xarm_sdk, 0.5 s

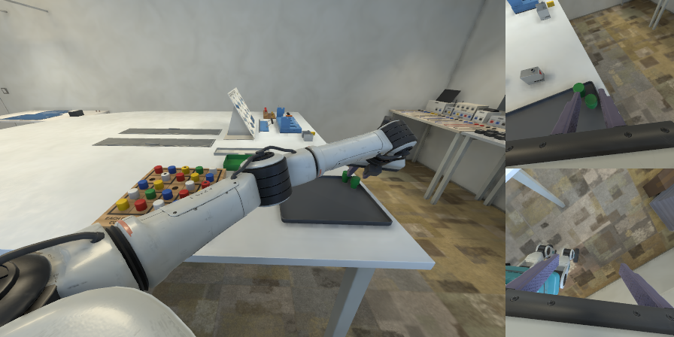R 327 -339 275, 0 0 -100, 0 -100 0, 128. L 787 202 63, 63 32 -71, 46 -89 0, 38. Base. Head 45 28. Camera 135 64 376, 63 62 -46, 70 -71 0
right.set_servo_cartesian([327.2, -338.9, 274.8, -180.0, 0.0, 0.0])
right.set_gripper_position(850)
left.set_servo_cartesian([786.8, 201.7, 63.0, 179.9, -44.7, 27.2])
left.set_gripper_position(252)
base.move(0.0, 0.0, 0.0)
head.move(44.6, 27.7)

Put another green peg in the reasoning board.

right.set_servo_cartesian([327.5, -338.7, 274.7, -180.0, 0.0, 0.0])
left.set_servo_cartesian([787.3, 201.7, 42.6, 179.9, -44.8, 27.2])
left.set_gripper_position(112)
